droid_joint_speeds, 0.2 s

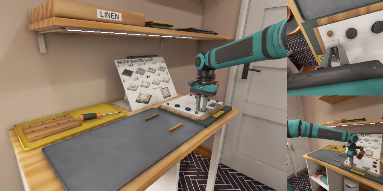R joints -1 -5 110 0 75 57, 598 6 56, 0 0 -100, 83 55 0, 21. Base. Camera -92 430 352, 94 -18 -30, -19 -98 1

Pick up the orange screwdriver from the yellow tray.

[-0.02, -0.01, -0.09, 0.00, 0.11, -0.02, 0.81, 0.000, 0.000, 0.00]
